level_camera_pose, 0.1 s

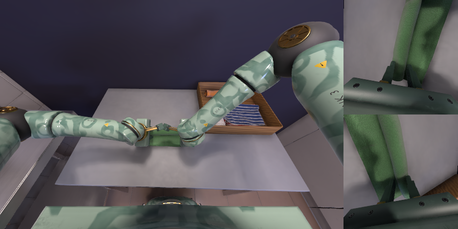R 57 508 279, -3 89 46, 0 -46 89, 30. L -105 507 279, 15 88 46, -1 46 -89, 30. Base. Head 0 52. Camera 1338, 0 79 62, 100 0 0
R514627320497589546500454589030 L474627320515588546499546411030 B500500500 E500500

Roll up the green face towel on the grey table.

R514626318497592540500460592036 L474626318515590540499541409036 E501500
